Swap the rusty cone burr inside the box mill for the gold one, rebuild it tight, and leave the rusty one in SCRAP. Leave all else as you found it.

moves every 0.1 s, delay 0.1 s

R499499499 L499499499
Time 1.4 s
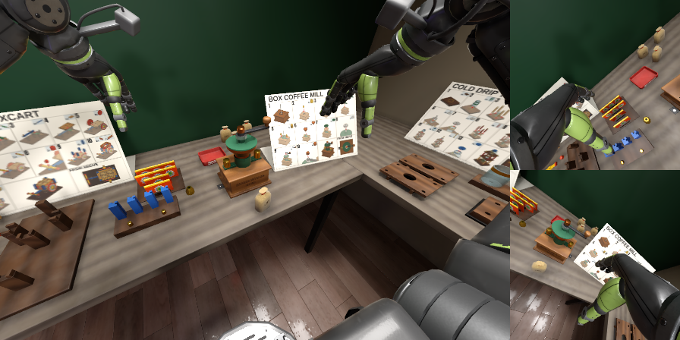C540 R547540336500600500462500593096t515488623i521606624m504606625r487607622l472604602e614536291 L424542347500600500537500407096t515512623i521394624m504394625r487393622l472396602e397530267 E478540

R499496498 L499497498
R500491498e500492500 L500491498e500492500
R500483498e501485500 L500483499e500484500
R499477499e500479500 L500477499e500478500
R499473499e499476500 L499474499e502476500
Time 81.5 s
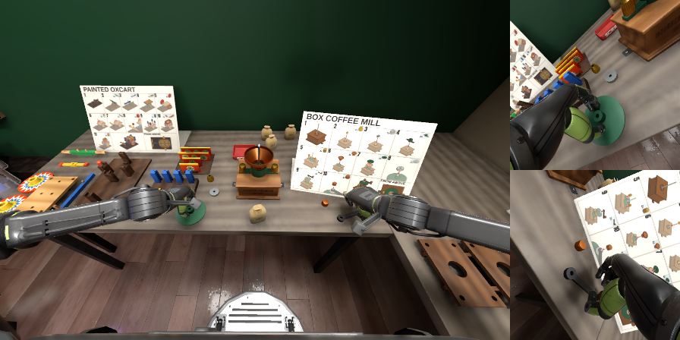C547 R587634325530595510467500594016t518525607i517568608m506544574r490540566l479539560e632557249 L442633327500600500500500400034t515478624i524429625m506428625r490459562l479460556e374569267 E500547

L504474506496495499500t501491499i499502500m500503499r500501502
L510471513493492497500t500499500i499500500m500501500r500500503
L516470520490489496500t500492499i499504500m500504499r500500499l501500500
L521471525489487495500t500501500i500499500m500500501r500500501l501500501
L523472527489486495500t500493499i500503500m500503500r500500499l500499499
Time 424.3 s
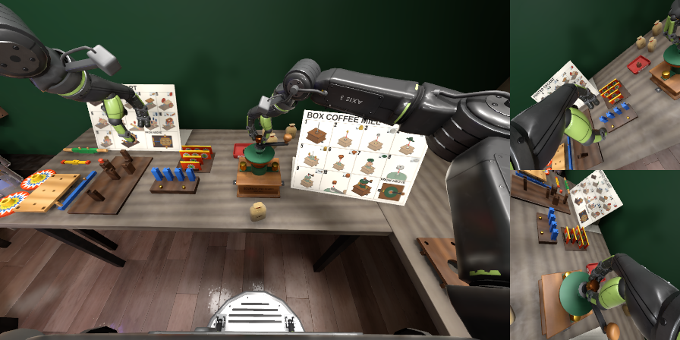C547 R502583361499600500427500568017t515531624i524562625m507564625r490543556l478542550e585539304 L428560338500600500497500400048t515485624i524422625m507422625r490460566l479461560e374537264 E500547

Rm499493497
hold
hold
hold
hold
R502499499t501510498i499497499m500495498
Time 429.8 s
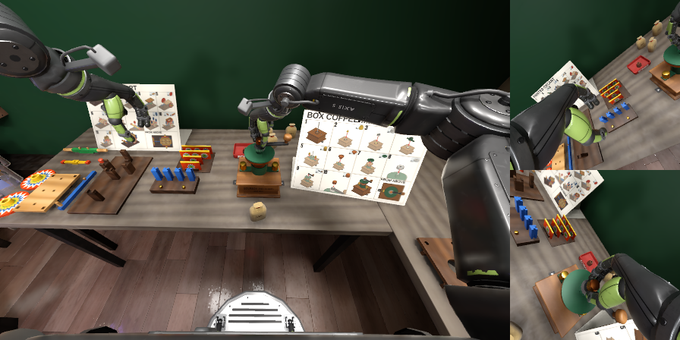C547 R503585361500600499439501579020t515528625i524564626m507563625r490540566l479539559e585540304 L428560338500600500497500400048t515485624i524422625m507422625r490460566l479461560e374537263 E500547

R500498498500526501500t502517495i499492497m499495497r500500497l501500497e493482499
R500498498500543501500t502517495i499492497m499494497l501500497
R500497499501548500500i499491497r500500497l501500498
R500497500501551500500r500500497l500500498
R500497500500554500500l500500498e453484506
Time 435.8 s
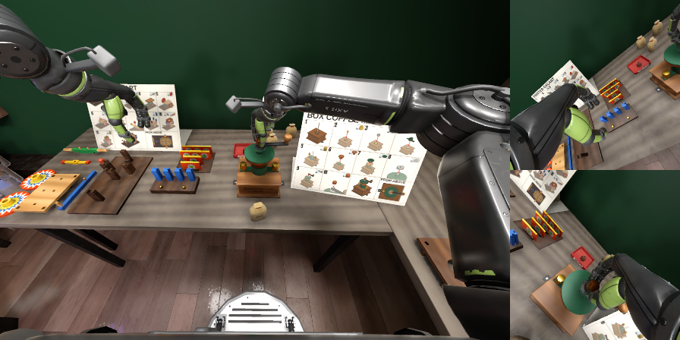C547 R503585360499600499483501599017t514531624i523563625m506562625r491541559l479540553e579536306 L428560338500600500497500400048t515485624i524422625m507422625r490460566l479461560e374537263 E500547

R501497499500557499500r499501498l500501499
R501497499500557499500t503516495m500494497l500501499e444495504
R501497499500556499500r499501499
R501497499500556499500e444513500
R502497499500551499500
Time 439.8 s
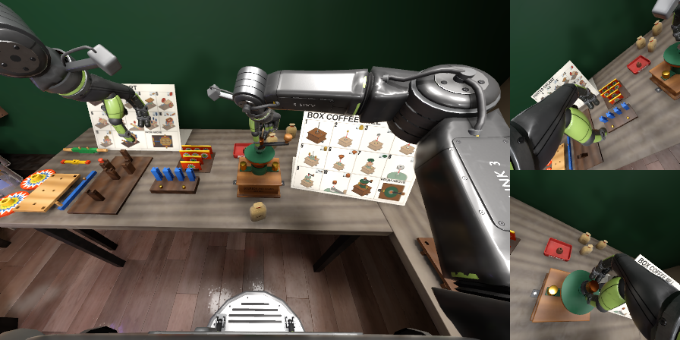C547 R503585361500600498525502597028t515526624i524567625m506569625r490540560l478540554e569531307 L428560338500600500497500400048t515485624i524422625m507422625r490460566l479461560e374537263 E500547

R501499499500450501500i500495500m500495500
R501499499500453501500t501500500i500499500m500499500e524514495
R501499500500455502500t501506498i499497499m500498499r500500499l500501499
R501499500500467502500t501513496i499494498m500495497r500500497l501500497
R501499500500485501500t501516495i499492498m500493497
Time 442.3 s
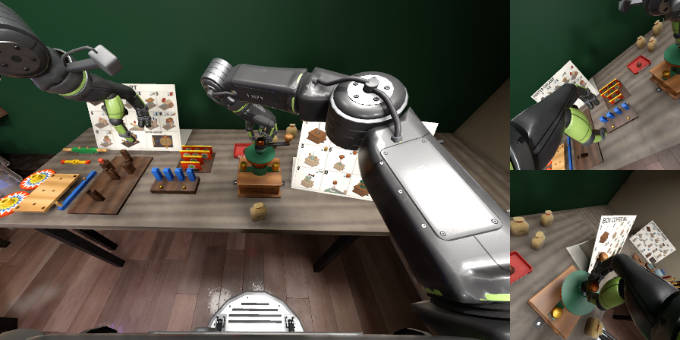C547 R503585361500600499594501534019t515529624i524562625m507564625r490542556l478542551e543533308 L429560338500600500497500400048t515485624i524422625m507422625r490460566l479461560e375537263 E500547

R500499499500444501500i500503500
R500499498500444501500e553503497
R500499498500444501500i500503500m500501500r500500503l500500503
R501500499500444501500t501505500i500496500m500495500r500498510l501497509
R501499499500447501500i500496500
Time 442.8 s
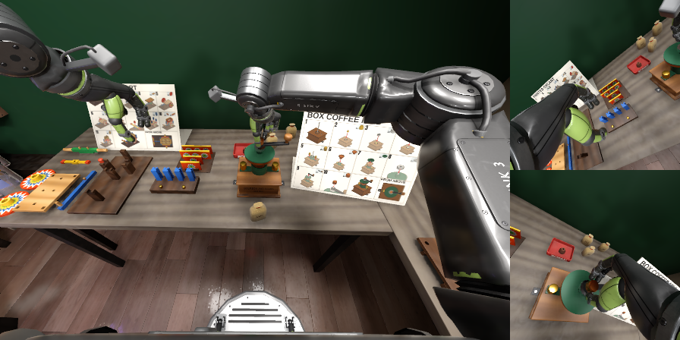C547 R503585360500600499519501598026t514526624i524566625m507568625r490542557l478542551e571532307 L428560338500600500497500400048t515485624i524422625m507422625r490460566l479461560e374537263 E500547

R501499499500450501500t501505500e531512493
R500499499500454501500t501501500i499501500m500496500
R500499500500459502500t500505499i499497499m500497499
R501499500500487502500t500511497i499494499m499494498r500500497l500501498
R501499500501521501500t500518495i499492498m499493497l501500497e494485499
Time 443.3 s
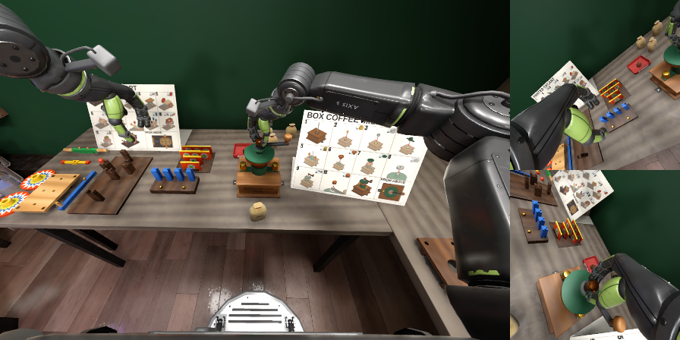C547 R503585360500600499434501575020t516529625i524564625m507563626r490540566l479539559e585540304 L428560338500600500497500400048t515485624i524422625m507422625r490460566l479461560e374537263 E500547

R501499499500541500500r500500497l501500497
R501499500500548500500t501518495i499493498m500492497r500500497l501500497
R501499500500551499500t501514496i499494499m500492497r500500497
R501498500500554499500t502513496i499495499m500493497r500500497l500500498e455483506
R502498500500556500500t502515496m500492497r500500497l500500498
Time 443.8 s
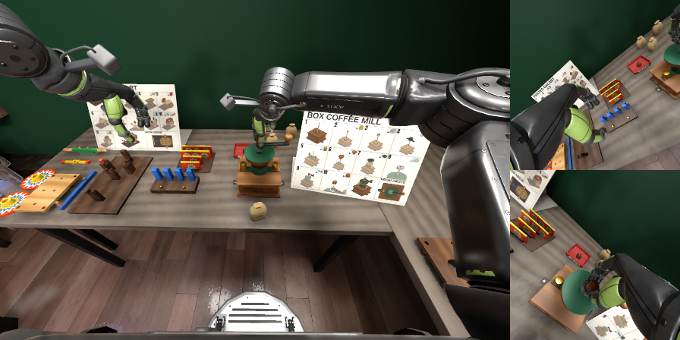C547 R503585361499600499496501600017t514531624i524561625m506563625r490540561l479539555e576530306 L428560338500600500497500400048t515485624i524422625m507422625r490460566l479461560e374537264 E500547

R502498500500556499500t502513496m500493497l500500498
R502498500500556499500t503515495i499495498m500492497r500501498l500501498
R502498499500556499500t503517495i499494498r500501498e445518504
R502498499500553499500t504518494m499491496l500501499
R502499498500547499500r500501499l500501499
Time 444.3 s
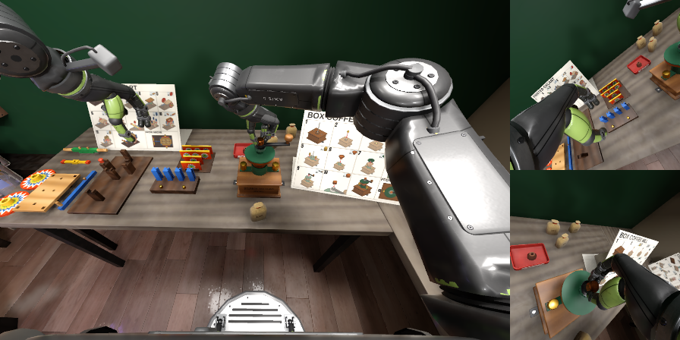C547 R503585361499600499585501553017t513530624i524560625m507563626r490540558l479540552e548531308 L428560338500600500497500400048t515485624i524422625m507422625r490460566l479461560e374537264 E500547

R502499497500528500500t502510497i499497499m499495498e468508496
R502498498500494500500t500501500i500499500m501500500r500500501l500500501
R502499498500467500500t499497500i500502500m501502500l500499501e533494505
R502498499500453501500t499496500i500503500m501504500
R501499499500446501500t499495500i500506500m500506500r500499502l500500501
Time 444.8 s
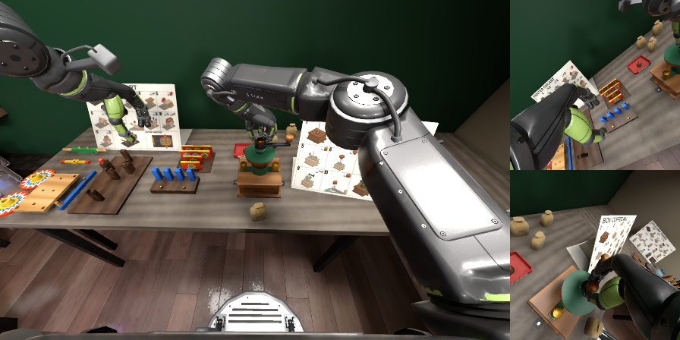C547 R503585361500600499594500534019t515528625i524562625m507564626r491541558l478540552e543533308 L429560338500600500497500400048t515485624i524422625m507422625r490460566l479461560e375537263 E500547

R500499499500443501500i500506500r500499504l501499503
R500499498500443501500t501498500m499502500l501499505e554502497
R500499499500444501500t501500500
R501500499500445501500t501507500i500495500m499494500r499501505l500500504
R501499499500447501500t501506500i500495500
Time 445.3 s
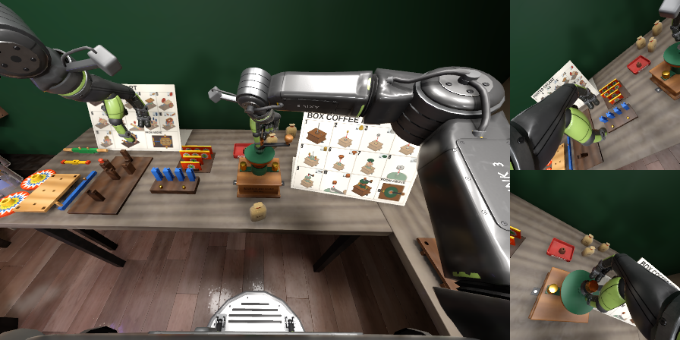C547 R503585361500600499519501598030t514524624i524569625m506569626r491540562l479539557e570532307 L428560338500600500497500400048t515485624i524422625m507422625r490460566l479461560e374537263 E500547

R501499499500450501500t501506500i500495500m500494500e531513493
R501499499500453502500t500501500m500498500r500500501
R501499500500458502500t500506498i499498499m500497498r500500499
R501499500501472502500t500513496i499495498m500495497r500500497l500500497
Rt501517495i498492498m500493497l501500497
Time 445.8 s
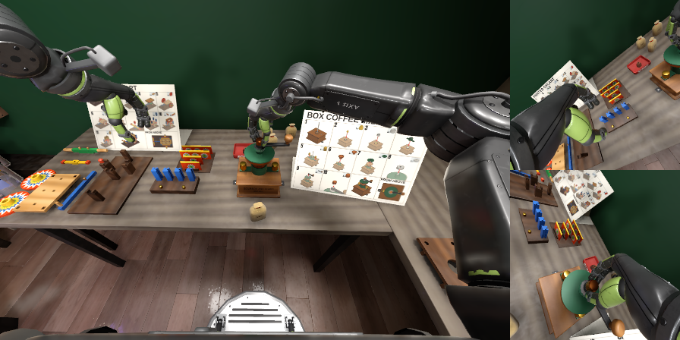C547 R503585360500600499434501575019t515529625i524564625m506563625r490540566l479539559e585540304 L428560338500600500497500400048t515485624i524422625m507422625r490460566l479461560e374537263 E500547

R501499499500498501500i499493498r500500497
Rt500516495i499492498r500500497l501501498
Rl501501498
Rr500500497l500500498
Rl500500498
R500499499500507500500r500501497l500500498
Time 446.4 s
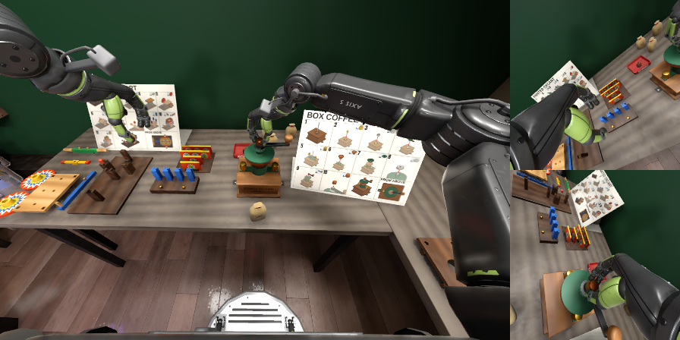C547 R503585361499600499427500568016t516531624i524563625m506562625r490540560l479540554e586542304 L428560338500600500497500400048t515485624i524422625m507422625r490460566l479461560e374537263 E500547

R500499499500524499500
R500499499500539499500r500501498l500501498e487484502
R501499500500548500500e478489506
R501498500500553500500
R501498500500555499500t503516495r500501499l500501499
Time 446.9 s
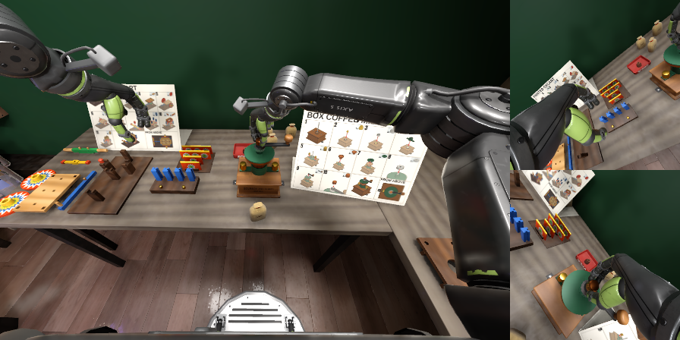C547 R503585360499600499470501595016t513531624i524562625m506562625r490541557l478541552e581537305 L428560338500600500497500400048t515485624i524422625m507422625r490460566l479461560e374537263 E500547

R501498500500556499500
R501498500500557499500e446492506
R502498500500557499500t504516495r499501499
R502498500500557499500
R502498499500555499500
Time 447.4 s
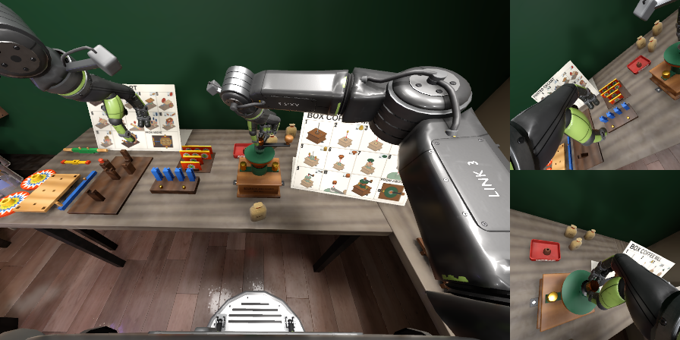C547 R503585361499600499567502574016t513531624i524562625m506562625r490542556l478542551e556532309 L428560338500600500497500400048t515485624i524422625m507422625r490460566l479461560e374537264 E500547

R502498499499549499500
R502498498499536499500t503512497i499495499m500495499e455505493
R502498498500505499500t501503499i500499499m500499499
R502498499500475500500t500499500i500501500m500501500e525493503
R502498499500456501500t499496500i500503500m500503500
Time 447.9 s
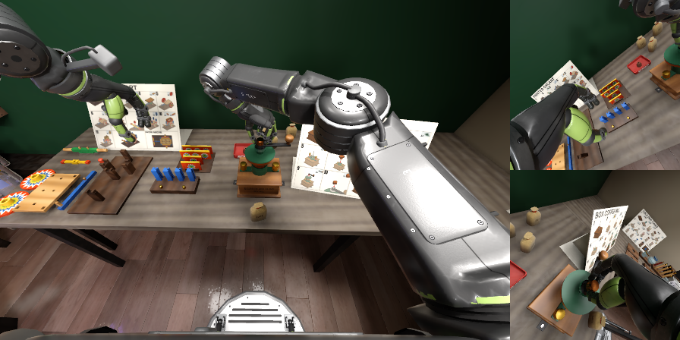C547 R503585360500600499599500516017t514531624i524563625m506563625r489543556l478542551e537535307 L429560338500600500497500400048t515485624i524422625m507422625r490460566l479461560e375537263 E500547

R502498499500448501500t499495500i500504500m500505500
R501499499500445501500i500504500e552495500
R500499499500444501500
R500500498500444501500r500499502l500499502
R501499498500444501500t502506500i499496500m500496500r501498510l501497509
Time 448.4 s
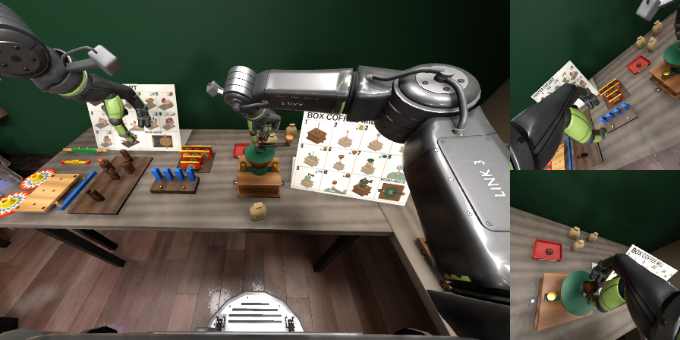C547 R503585361500600499544501590028t513525624i524567625m506568625r489543556l478542551e563531308 L428560338500600500497500400048t515485624i524422625m507422625r490460566l479461560e374537263 E500547

R501500499500446501500t502505500
R501500499500449501500t501505500i500496500m500495500r500499507
R501500499500453501500t500499500i500496500m500495500
R501499500500456501500t500503499i500498499m500499499
R501499500500477501500t501510497i499496499m500496498r500500498l500501498e506507499
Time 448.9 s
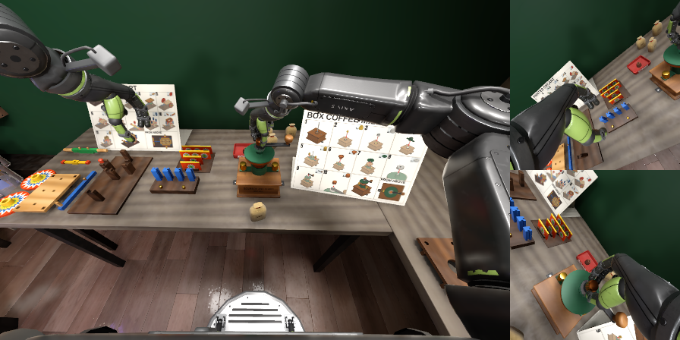C547 R503585360500600499450501587020t515529624i524563625m506564626r490540566l479539560e584538304 L428560338500600500497500400048t515485624i524422625m507422625r490460566l479461560e374537263 E500547

R501499499500512501500t501517495i499495498m500495497r500500497l501500497
R501499499500537500500t500515496i499496499m500496498l501500497e486476500
R500499500500547500500t501511497r500500497l501501497
R500498500500550500500t501509498i499497499r500500497l501500497
R501498500500553500500t502511497i499496499l500500498
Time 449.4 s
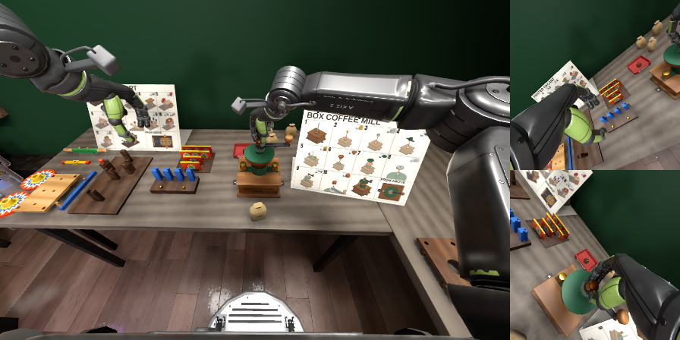C547 R503585360500600499472501596017t514531624i523562625m506564625r490540563l479539556e580532305 L428560338500600500497500400048t515485624i524422625m507422625r490460566l479461560e374537263 E500547

R501498500500555500500t502513497i499495499m499494498r500500497l500500498
R501498500500557499500t503515496m499493498l500500498
R502498500500557499500t503515495i499495498r500501497l500501498
R502498500500557499500t503517495i499493498m500492498l500501498
R502498499499555499500m500492497r500501498e445521502
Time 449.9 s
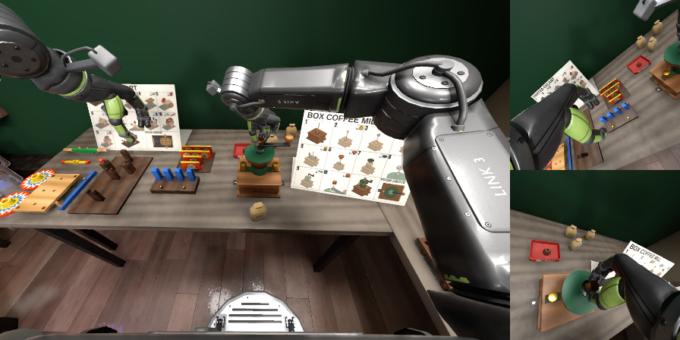C547 R503585361499600500567501574017t514530624i523562625m506563625r490540558l479540553e556529308 L428560338500600500497500400048t515485624i524422625m507422625r490460566l479461560e374537264 E500547

R502498499499549499500
R502499498499537499500t502512497i500496499m500494498e458513493
R502499497500505500500t501504499i500499499m500498499
R501499498500474501500t500499500i500502500m500501500r500500501e527494504
R502499499500456501500t499496500i499503500m500503500
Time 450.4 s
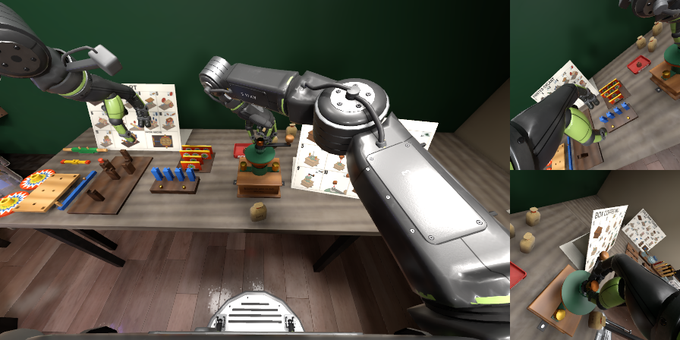C547 R503585361500600499599500516017t515530624i524562625m506563626r490541557l478541552e537535307 L429560338500600500497500400048t515485624i524422625m507422625r490460566l479461560e375537263 E500547

R502499499500448501500t499496500i499504500m500505500
R501499498500444500500
R500499498500443501500t500499500i500502500e553502498
R500499498500444501500i501501500m500501500r500500502l500499502
R501500499500444501500t501506500i501497501m500495500r500499509l500498508
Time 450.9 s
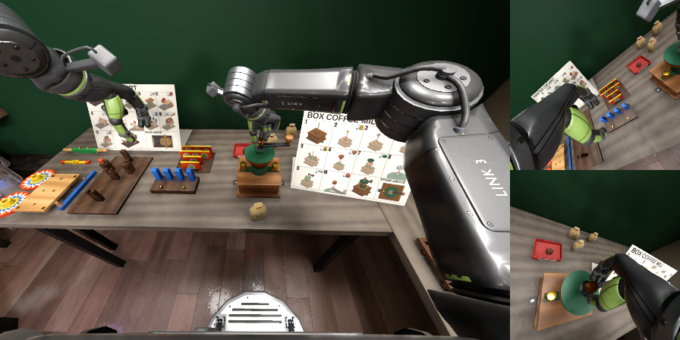C547 R503585361500600499544501590027t514526624i523566625m506568625r490541558l478541552e564531308 L428560338500600500497500400048t515485624i524422625m507422625r490460566l479461560e374537263 E500547

R501499499500446501500t501506500
R501499499500449501500i500496500m500495500
R501500499500453501500t500501499i500499499m500500499r500500501e523512495
R501500500500456501500t500508498i500496499m500497499r500500499l501501499
R501499500500467501500t500514496i499493498m500495498r500500497l501501497
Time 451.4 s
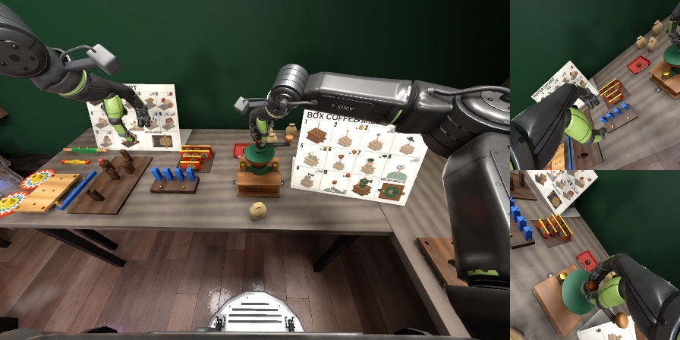C547 R503585360500600499450501587020t516529625i524564626m506564625r490540566l478539559e584537304 L428560338500600500497500400048t515485624i524422625m507422625r490460566l479461560e374537263 E500547

R501499500500485502500t501516495i499491497m500493497
Rr500500497l501500497
R501499500500500501500t500515496i499493498m500494498r500500497
R500499500500500500500t499516495i498492498m500493498l500500498
Rt499514496i498493498m500494498r500500497l500500498
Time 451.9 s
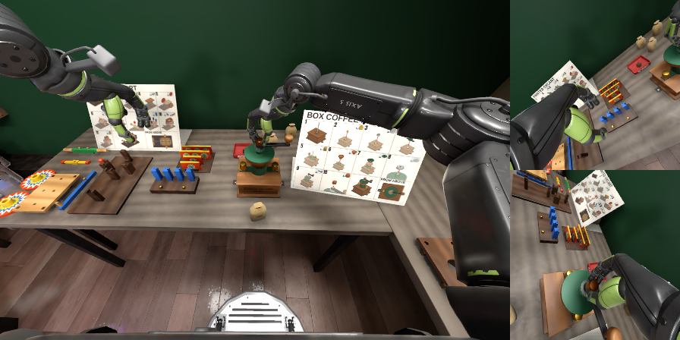C547 R503585361499600500427500568016t517531624i524562625m506562624r491540562l479539556e586541304 L428560338500600500497500400048t515485624i524422625m507422625r490460566l479461560e374537263 E500547

Rt499516495l500500498
R501499500500510500500r500500497l500501498
R501499499500528500500l500501498
R501500500500542500500m500494497r499501498e487489503
R501499500500550500500
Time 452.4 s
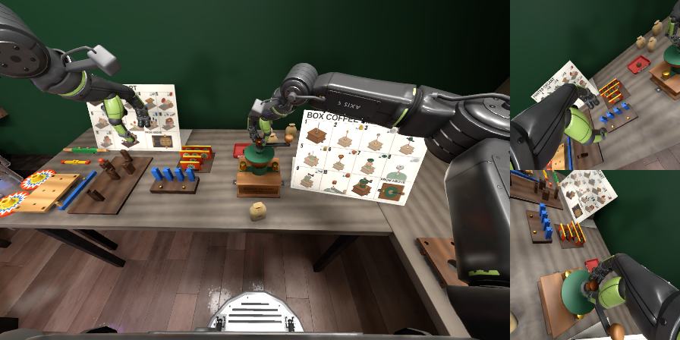C547 R503585360500600499441500580016t515531624i524562625m506562625r491540558l479540552e585538304 L428560338500600500497500400048t515485624i524422625m507422625r490460566l479461560e374537263 E500547

R501499500500554500500t501516495m500493497l500501499e465489509
R501499500500556499500r500501499
R501499500500556499500
R502499500500556499500e445491505
R502498500500557499500t502516495r500502499
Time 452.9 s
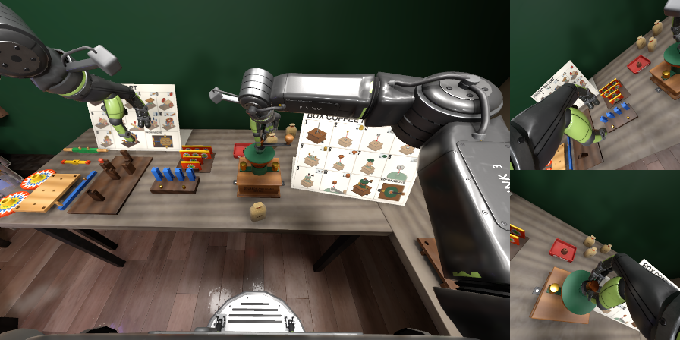C547 R503585361499600499535501594016t514531624i524562625m506562625r490541557l478541551e567533308 L428560338500600500497500400048t515485624i524422625m507422625r490460566l479461560e374537264 E500547

R502498500500557499500e444511502
R502498499500554500500
R502499498499548500500e447511495
R502499498499531499500t502510497i499496499m500495498e462502491
R502498498500498500500t500502500i500499500m500499500
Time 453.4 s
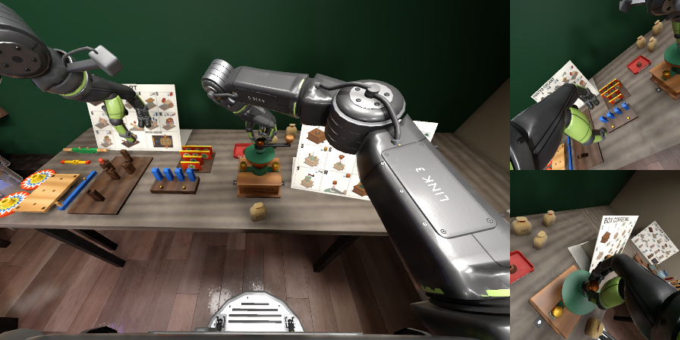C547 R503586361499600499598501520016t514531624i523562625m506562625r490543556l478541551e539536308 L428560338500600500497500400048t515485624i524422625m507422625r490460566l479461560e374537263 E500547

R502499498500469501500t500498500i500502500m500502500e531493505
R502498499500453501500t499496500i500504500m500504500
R501499499501447501500t499496500i500504500m500505500
R500499499500445501500m500503500
R500499499500444500500e554502497
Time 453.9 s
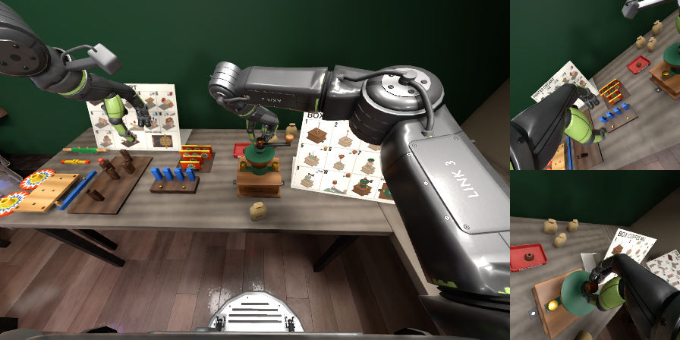C547 R503585361499600499575501566025t514526624i524566625m506566625r490543556l478541551e553531308 L429560338500600500497500400048t515485624i524422625m507422625r490460566l479461560e374537264 E500547

R500499499500443501500t500499500i500501500r500498504l500500502
R501500498500444501500t501506500i500495500m501496500r500497510l501498509
R501499498500447501500i500495500
R501499499500450501500t501506500i500495500m500496500e532514493
R501499500500453501500t501500500i500499500m500496501
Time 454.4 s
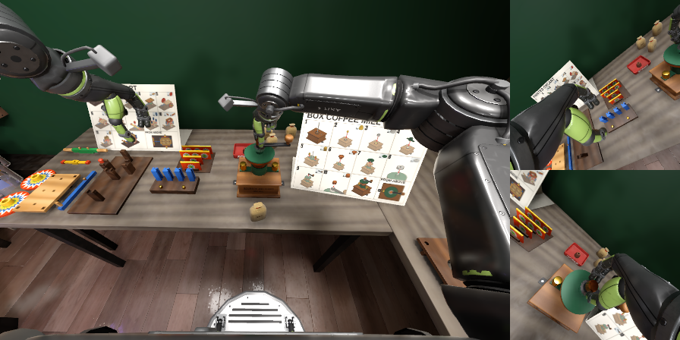C547 R503585360500600499481501598020t514529625i524564626m507565625r490540564l479539558e579535305 L428560338500600500497500400048t515485624i524422625m507422625r490460566l479461560e374537263 E500547

R500499500500457501500t500505498i499497499m500498499
R501499500500484501500t500512496i499494498m500496498r500500498l500500497
R501499500500519501500t500519494i499492497m499494496r500500497e495486499
R501499499500540501500
R501499500500547500500r500500497l501500497e475475502
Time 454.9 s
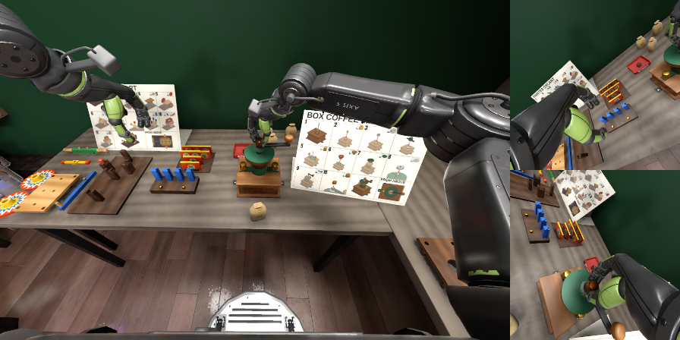C547 R502585360500600499444501583017t515530624i524562625m506563625r490540564l479539558e584538304 L428560338500600500497500400048t515485624i524422625m507422625r490460566l479461560e374537263 E500547

R501498501500550500500t502516495m500493497r500500497
R501498501500554500500
R502498501500556500500r500500497l500500498
R502498500500556499500
R502498500500557499500m500493498r500501497l500500498
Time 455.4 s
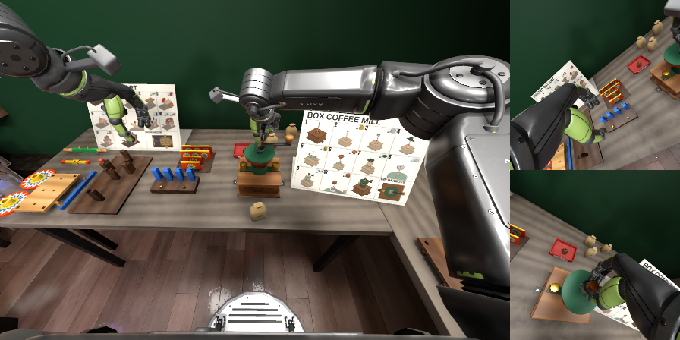C547 R503585361499600499535502594017t514531624i524561625m506563624r490540560l479539554e566528307 L428560338500600500497500400048t515485624i524422625m507422625r490460566l479461560e374537264 E500547

R502497500500557499500e444518505
R502498499500554499500
R502499498499548499500t504517495i499495499r499501499l500501499
R502499498499531500500t502510497i499497499m500495498r500501499e464508494
R502498498500498500500t500502500i500499500m500499500r500499500l500500501
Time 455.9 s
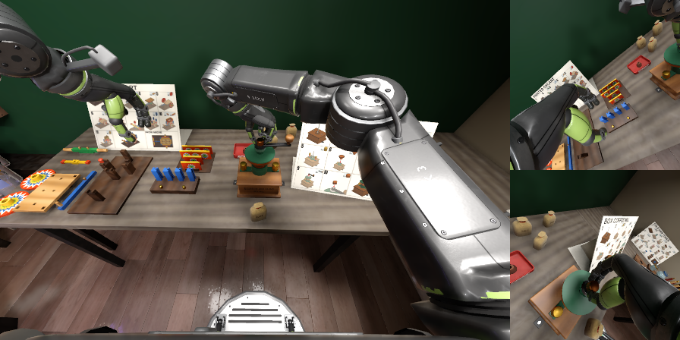C547 R503585361500600499598500521016t513531624i524561625m507564625r490541557l479540552e538536307 L428560338500600500497500400048t515485624i524422625m507422625r490460566l479461560e374537263 E500547

R502498498500470500500t500498500i500502500m500502500r500499501l500499501e530496505
R502498499500454501500t500496500i500503500m500504500
R502499499500447501500t499497500i500504500m500505500
R501499498500444501500m500503500
R500500498499443501500t499499500
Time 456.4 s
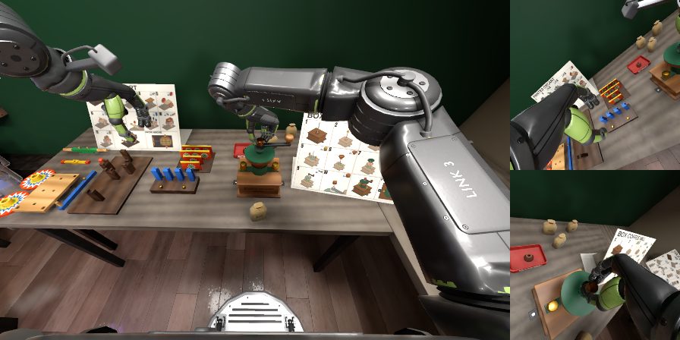C547 R503585361500600500575500566025t514526625i524564625m507567625r490540558l478539553e553532308 L429560338500600500497500400048t515485624i524422625m507422625r490460566l479461560e374537263 E500547

R500500498499443501500
R500500498500444501500t502507500i500496500m500495500r500500508l501500507
R500499499500446501500
R501499499500449501500m500495500
R501499499500453502500t500503499i499500500m499500500
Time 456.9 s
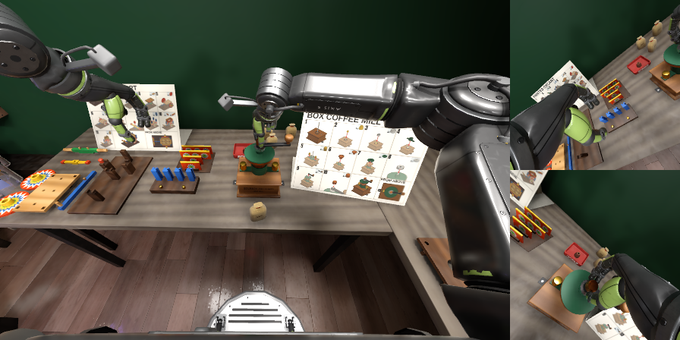C547 R503585360501600499481501598020t515529625i524563625m507565625r490540564l479539558e579534305 L428560338500600500497500400048t515485624i524422625m507422625r490460566l479461560e374537263 E500547

R501499500500457502500t499509497i499497499m499497499r500501499l500500499
R501499500501470501500t500515495i499493498m499494497r500500497l500500497
R501499500501487501500t501517494i499491497m500493497
Rr500500497l501500497
Rt500516495i498491498r500500497
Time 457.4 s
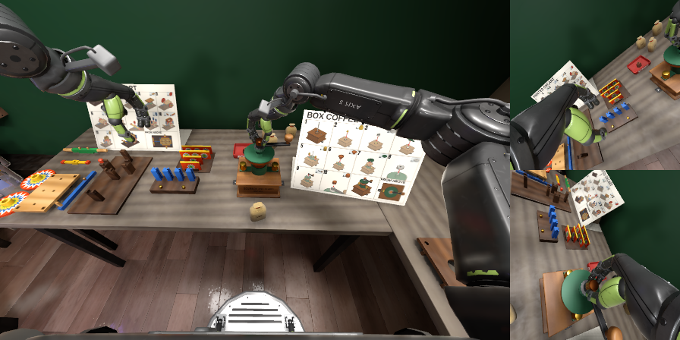C547 R503585360500600500427500568016t516532624i524563625m506562624r490540563l479539557e586542304 L428560338500600500497500400048t515485624i524422625m507422625r490460566l479461560e374537263 E500547

R500498500500501501500m500494498l501501498
R500499500500513500500t500518494i498490497m500493497r500500497l500500498
R500499500500530500500t500519494l500500498
R500499500500543500500r500501497l500500498e485486503
R500499500500550500500i498491497l500501498
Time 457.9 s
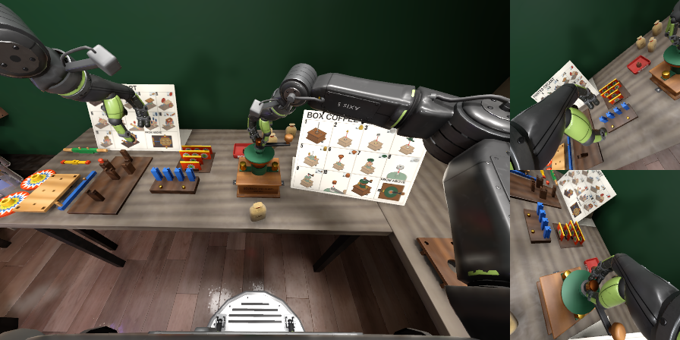C547 R503585360500600499442500582016t515531624i524562625m506562624r490540559l479540554e585539304 L428560338500600500497500400048t515485624i524422625m507422625r490460566l479461560e374537263 E500547

R501499500500554500500
R501498500500556500500r499501499l500501499
R501498500500557499500
R501498500500557499500
R502498500500557499500t504520493r500501499l500501499
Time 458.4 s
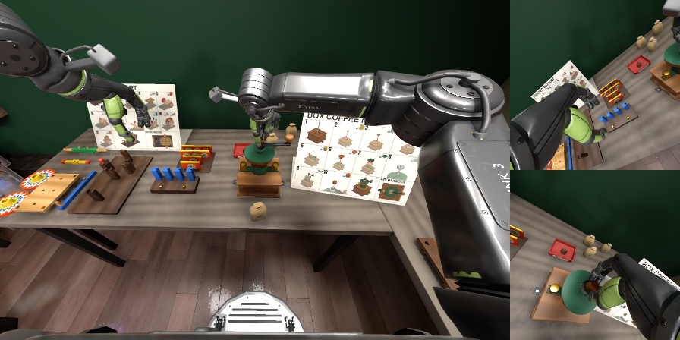C547 R503585361499600499537501593016t513531624i524562625m506563624r490541557l479541552e566532308 L428560338500600500497500400048t515485624i524422625m507422625r490460566l479461560e374537264 E500547

R502498499500557499500
R502498499500554499500
R502499498499548499500e447510494
R502498498500528499500t503511497i499495498m500496498e465501493
R501498498501494500500t500501500i500499500m500499500
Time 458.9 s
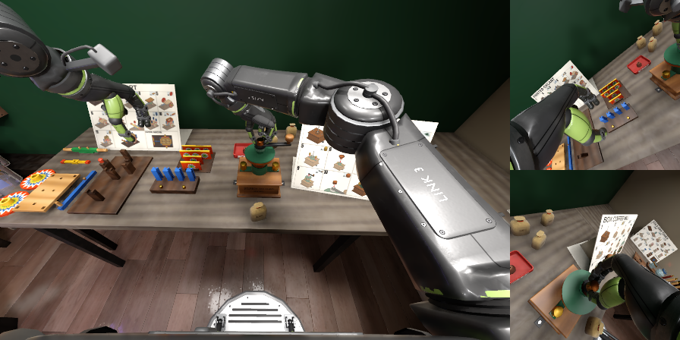C547 R503586361499600499598501518016t513531624i524562625m506563624r490542556l478542551e538536308 L428560338500600500497500400048t515485624i524422625m507422625r490460566l479461560e374537263 E500547

R502498498500467500500t500498500i500502500m500502500e533494505
R502498499500453501500t499496500i500503500m500504500
R501499500500446501500t499496500i500504500m500505500
R501499498500444501500m500503500
R501499498500444501500t500498500m500501500
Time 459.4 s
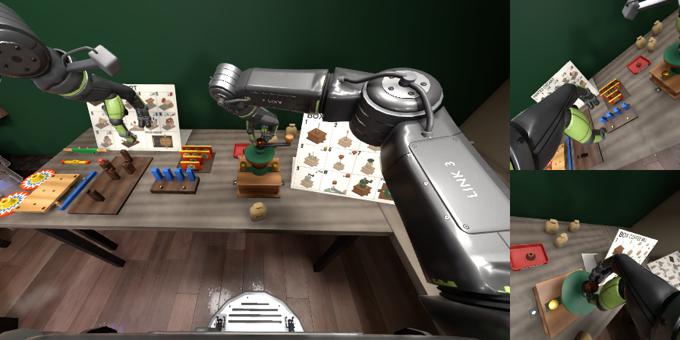C547 R503586361499600499573501568025t513527624i524566625m506567625r490542556l478542551e554532309 L429560338500600500497500400048t515485624i524422625m507422625r490460566l479461560e374537263 E500547

R500499499500444501500i500501500r500498502l500499501
R500499499500444501500t502507500i500495500m500496501r500498510l501497509
R501499499500447501500t502506500
R501500499500450501500t502506500i500495500m500496500
R501500499501454501500t501501500i500499500m500499500
